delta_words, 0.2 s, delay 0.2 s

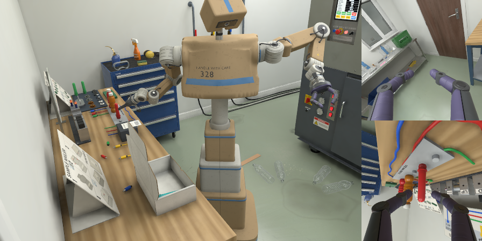R -452 757 1744, -70 53 48, -56 0 -83, 38, tips 0 -28 146, 0 27 146. L 614 543 1142, -13 29 -95, -87 43 25, 32, tips 0 25 146, 0 -24 147. Base. Camera 865, -3 45 89, 100 7 0

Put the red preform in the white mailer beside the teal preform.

R left 20 down 14 away 15 close 1i500500500 L right 0 tipaway 0 open 1t500500500i500500500 B500500500
